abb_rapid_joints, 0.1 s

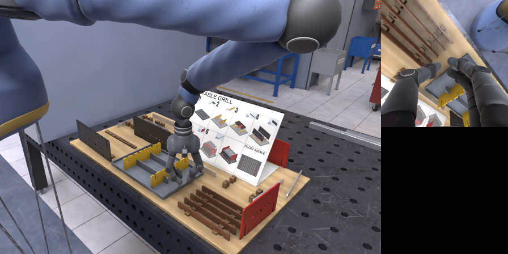R joints 79 78 -119 128 -59 -27 21, 410 -467 108, 1 -3 -100, -39 92 -3, 11, tips 0 -18 177, 15 16 178, -15 16 178. Torso joints 892. Base. Camera -389 -810 725, 83 34 -44, 38 -92 2
MoveAbsJ [79.2,78.0,-118.8,128.5,-59.4,-26.9,21.2], vmax, fine, tool0;
g_MoveTo 11.5;
Set_thumb [0.0,-17.9,176.8];
Set_index [15.2,15.8,177.6];
Set_middle [-15.2,16.4,178.3];
Set_torso [892.3];
Set_base [0.0,0.0,0.0];

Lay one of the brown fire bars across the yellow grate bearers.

MoveAbsJ [77.5,82.7,-119.5,129.3,-56.3,-30.2,2.3], vmax, fine, tool0;
Set_thumb [0.0,-17.3,176.8];
Set_index [15.2,15.5,177.5];
Set_middle [-15.2,16.1,178.4];
